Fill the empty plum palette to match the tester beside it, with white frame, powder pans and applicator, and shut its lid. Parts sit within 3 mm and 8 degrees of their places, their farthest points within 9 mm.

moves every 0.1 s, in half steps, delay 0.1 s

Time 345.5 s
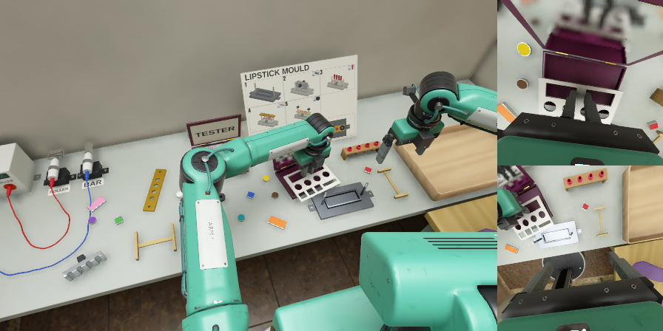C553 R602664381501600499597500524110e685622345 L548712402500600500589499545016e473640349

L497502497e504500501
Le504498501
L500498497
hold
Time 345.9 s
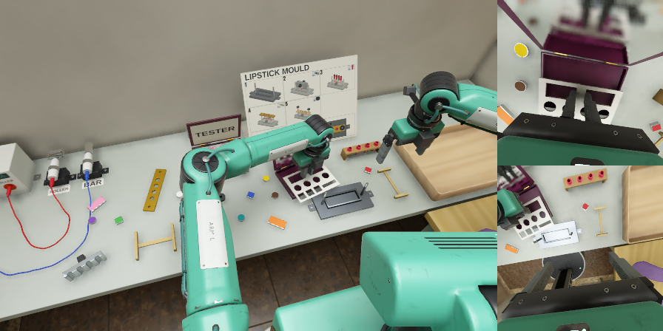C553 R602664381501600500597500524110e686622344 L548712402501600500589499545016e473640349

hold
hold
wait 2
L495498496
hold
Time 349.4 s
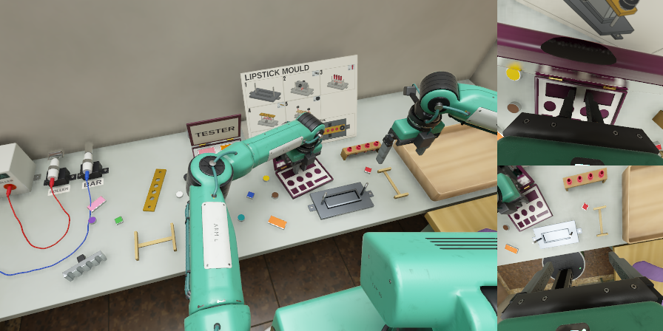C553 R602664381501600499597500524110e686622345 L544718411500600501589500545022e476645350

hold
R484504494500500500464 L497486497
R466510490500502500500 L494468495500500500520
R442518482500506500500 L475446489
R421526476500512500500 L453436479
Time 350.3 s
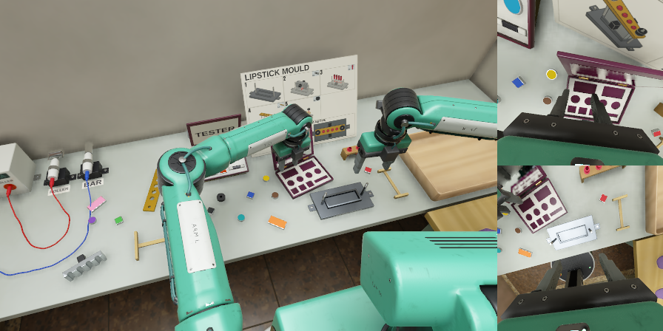C553 R577673375501600499599499511074e666618360 L527705405500600501589499545042e453635343

R401534472502522501500e409492552 L397496458
R401536472502524501500e402496548 L395500457
R399536470500524500500e400498544 L395500457
R399536470499524502500 L394498458
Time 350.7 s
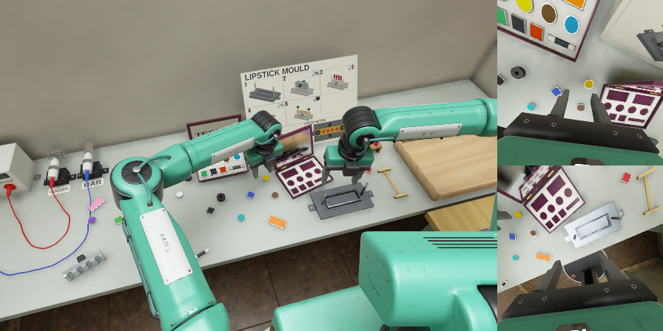C553 R557681370501600500600499494074e646616371 L505704396500600501589499545042e434633333

R401536472500524503500 L396496459
R404540472502524501500 L397498458
R408552473500524500500 L397498458
R417562477500524500500e404528518 L396500459
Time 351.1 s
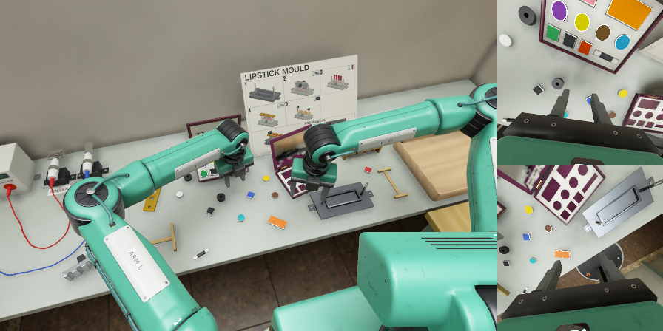C553 R535690364501600500597499476074e623619377 L482704388500600501589499545042e417633319

R435574482500522503500e422534513 L396500462
R452580486500518503500 L396498465
R474574491502516501500 L396496468e456500434
R488562495500514500500 L397496471e460502435
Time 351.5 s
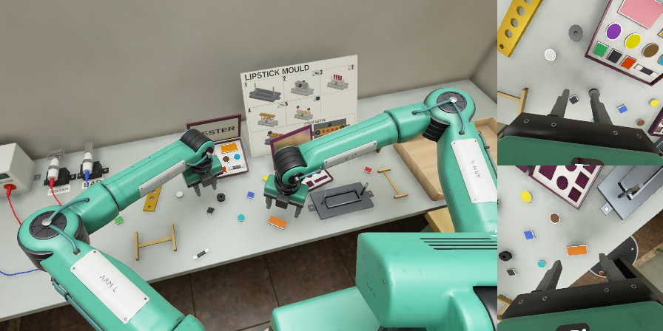C553 R522706361501600500592499462074e609626379 L460704380500600501589499545042e405634303

R497544497 L395496472499500502500e466504440
R500528500502504501500 L394500474e471508444
R501514498 L394498477e476508448
L394498477e479508451
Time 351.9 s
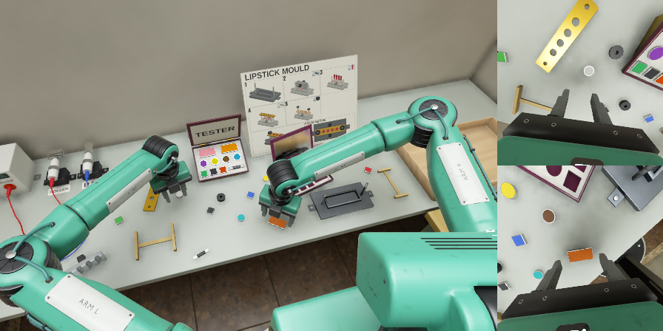C553 R521715360500600500590500457074e607630380 L437704375500600500589500545042e398635289

L394498477e482506453
L394498477e485506459
R503498500 L393498478e488504464
L391496477499500502500
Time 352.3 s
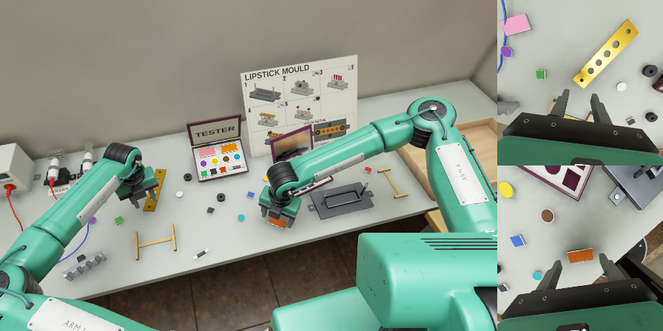C553 R521715360500600500590500457074e607630380 L414704371500600500589499545042e394636279

L394498477
L394500477
L396506478
L405512480
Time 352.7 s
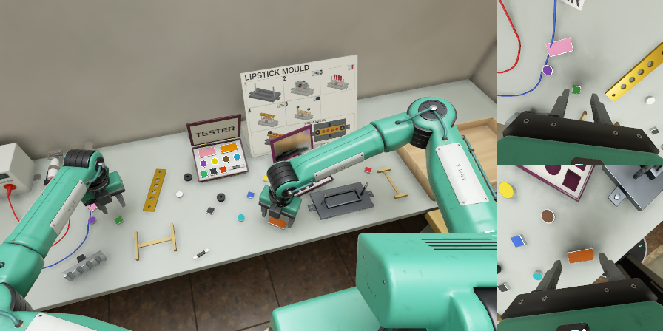C553 R521715360500600500590500457074e607630380 L390705366500600500589500545042e392637273

L425522484
L448530488
L472530492
L491522495
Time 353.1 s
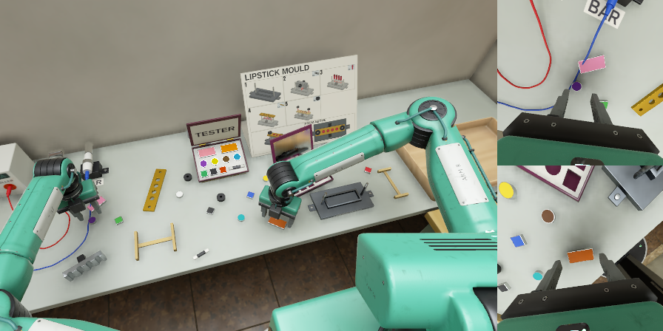C553 R521715361500600500590500457074e607630380 L375711363500600500589500545042e392640272

L501510498
L501500498500500500500
hold
hold
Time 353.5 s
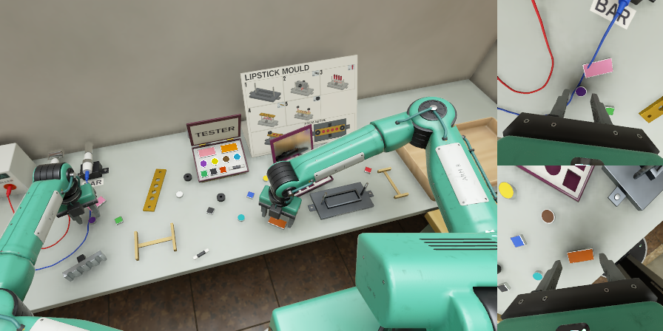C553 R521715360500600500590500457074e607630380 L375713363500600500589500545042e392641273

L504498498
hold
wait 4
R504498498 L506496500
hold
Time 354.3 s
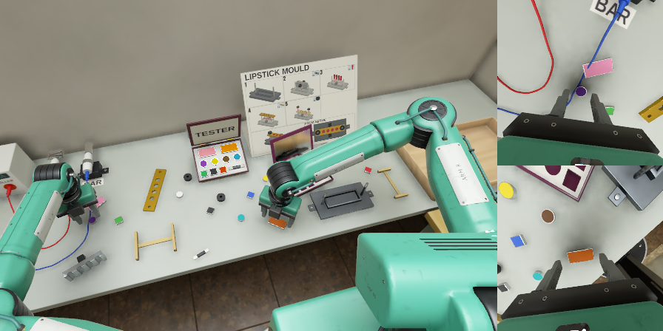C553 R521715360500600500590500457074e607630380 L375713363500600500589500545042e392641273

R504498498 L504496501
hold
hold
hold
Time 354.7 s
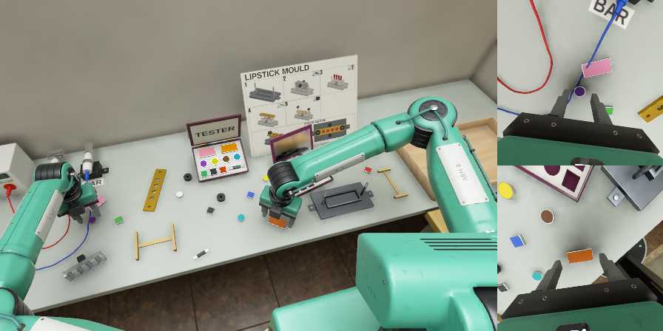C553 R521715360500600500590500457074e607630380 L375713364500600500589500545042e392641273

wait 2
R503510500499500502492
R504522501
R504524501
R503518500
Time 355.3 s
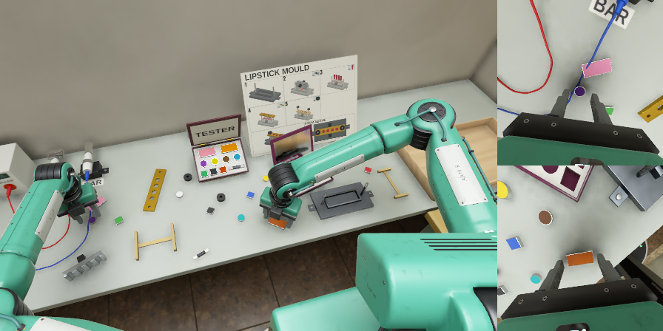C553 R521719361500600500590500457066e608632380 L375713364500600500589500545042e392641273

R501508498
hold
hold
R503498500500500500486
hold
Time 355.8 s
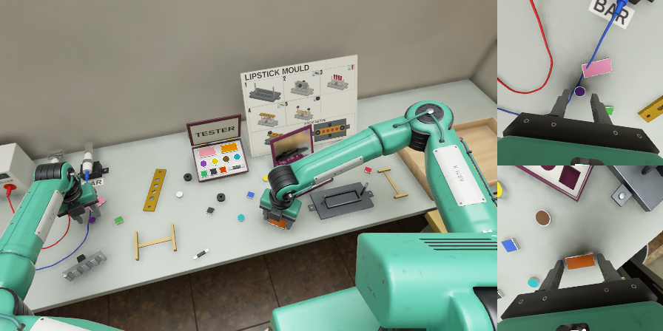C553 R521720361500600500590500457066e607633380 L375713363500600500589500545042e392641273

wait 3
R501498498500500500496
hold
hold
R504484498500496500500
R506468502500492500500
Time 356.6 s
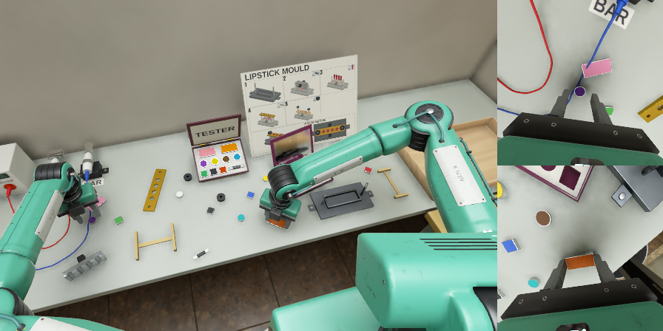C553 R521720361500600499590500457055e608633380 L375713364500600500589500545042e392641273

R513448516502486501500
R521438534500478500500
R535444558500470500500
R545460577500466500500
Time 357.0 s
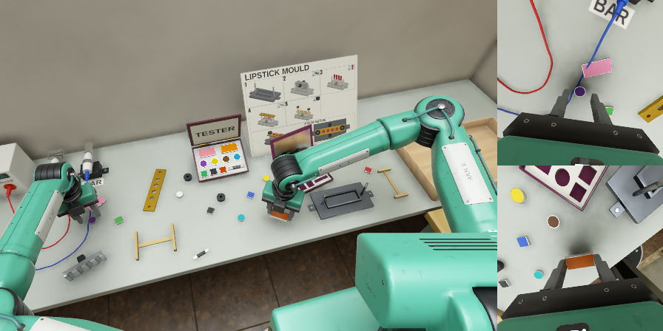C553 R524709366500600500595500469055e615627379 L375713363500600500589500545042e392641273

R550478589500464500500e556494495
R551490592500462500500 Le502496510
R551496592502460501500
R552498591502458501500
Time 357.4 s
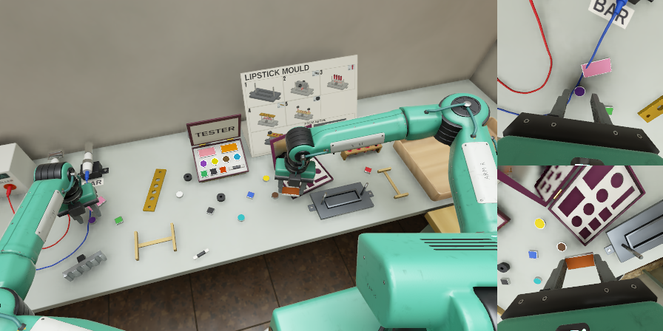C553 R535705385500600499600500496055e627627378 L375713364500600500589500545042e392640273

R552500591502458501500
R550502589500460500500
R549510585501464498500
R544520579503466500500
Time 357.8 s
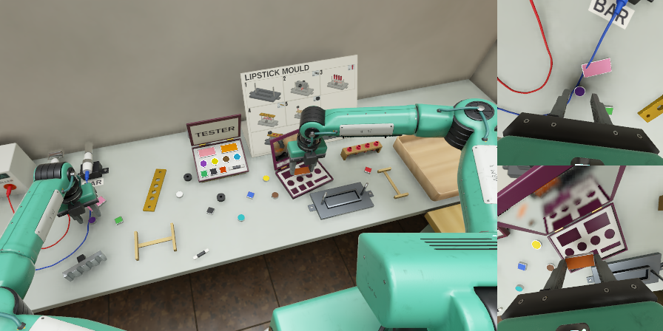C553 R545705404500600498597500525055e633631378 L375713364500600500589500545042e392640273

R534530560502470501500
R523534538502476501500
R513532519502484501500
R505522507
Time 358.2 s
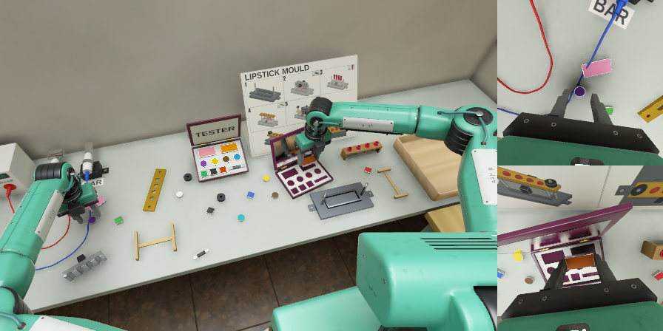C553 R551712416500600499590501544055e634636378 L375713364500600500589500545042e392640273

R503512500e490500502
R501502498e490496502
hold
hold
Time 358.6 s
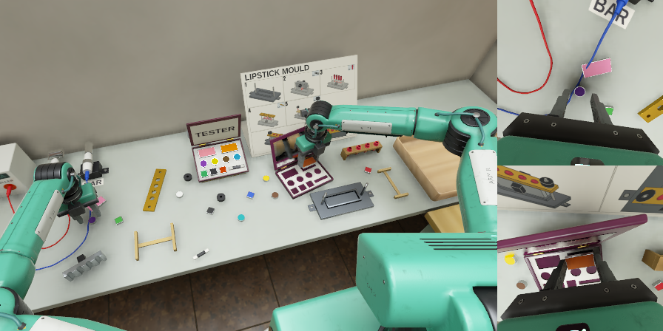C553 R552715416500600499589501545055e634636378 L375713364500600500589500545042e392640273

hold
hold
R504506498
R505514497
R505516497501500498500
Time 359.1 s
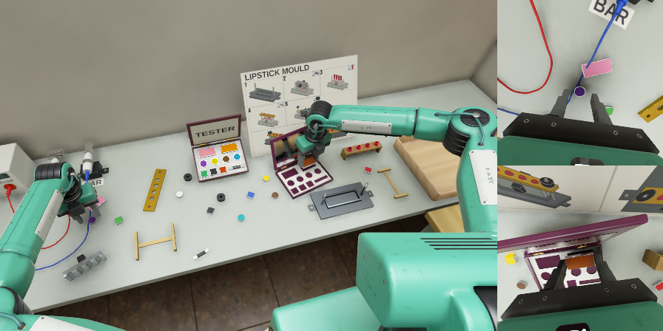C553 R552716416500600499589501545055e634637378 L375713363500600500589500545042e392640273

R504512498
R501510498
R501508498
hold
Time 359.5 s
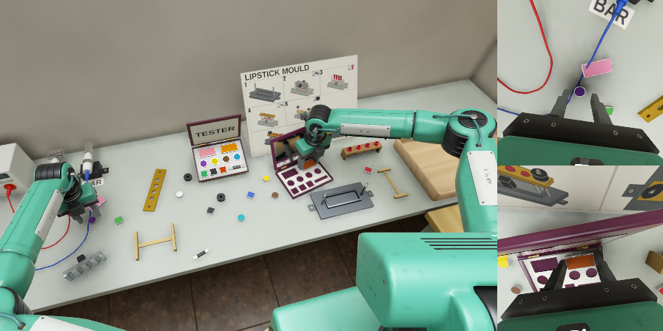C553 R552719416501600500589500545055e634638378 L375713364500600500589500545042e392640273

R503500500
hold
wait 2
R501500498500500500510 L501510498500500500492
R501500498500500500504 L501520498
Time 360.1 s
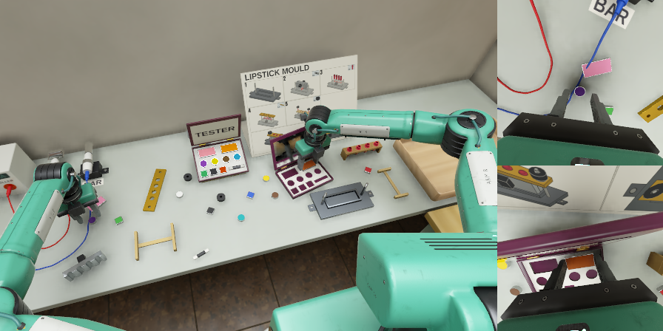C553 R552719416501600500589500545057e633638378 L375713364500600500589500545042e392640273

L501522498
L503514500
hold
hold
